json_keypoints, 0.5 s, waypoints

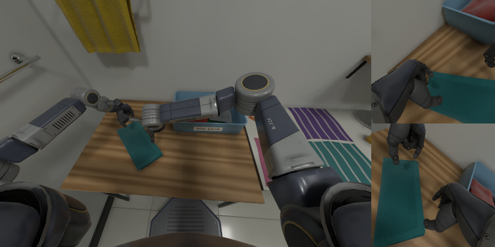R 438 161 92, -21 14 -97, 98 9 -20, 35, tips 15 12 124, 15 82 125, 6 43 74, -10 40 66, -22 39 59. L 524 305 98, -21 -9 -97, -95 24 18, 36, tips 14 -12 124, 15 -82 125, 6 -43 75, -10 -41 66, -22 -39 60. Base. Head 0 52. Camera 109 2 615, 61 0 -79, 0 -100 0
{"right": {"points": [463.7, 144.6, 207.8, 411.3, 158.7, 97.3, 465.2, 163.6, 86.1], "thumb": [14.6, 12.3, 124.1], "index": [15.0, 81.5, 125.3], "middle": [6.5, 43.4, 74.3], "ring": [-9.7, 40.4, 65.6], "little": [-21.6, 38.8, 59.2]}, "left": {"points": [548.9, 315.8, 214.8, 497.3, 311.1, 103.1, 550.4, 298.0, 93.0], "thumb": [14.4, -12.2, 124.1], "index": [14.7, -81.9, 125.4], "middle": [6.0, -43.5, 74.5], "ring": [-9.9, -40.5, 65.8], "little": [-21.6, -39.1, 59.5]}, "base": [0.0, 0.0, 0.000], "head": [0.000, 0.908]}

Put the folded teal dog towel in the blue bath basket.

{"right": {"points": [477.9, 158.2, 205.2, 424.6, 173.3, 94.3, 482.8, 192.1, 86.1], "thumb": [14.5, 7.2, 124.1], "index": [15.0, 85.2, 125.3], "little": [-21.4, 38.8, 59.2]}, "left": {"points": [495.2, 332.7, 212.1, 456.6, 301.7, 98.5, 517.6, 307.4, 92.9], "thumb": [14.4, -8.6, 124.1], "index": [14.7, -86.5, 125.4], "middle": [5.7, -43.5, 73.9], "ring": [-9.9, -40.6, 65.1], "little": [-21.4, -39.2, 59.6]}, "base": [-0.1, 0.0, 0.000]}
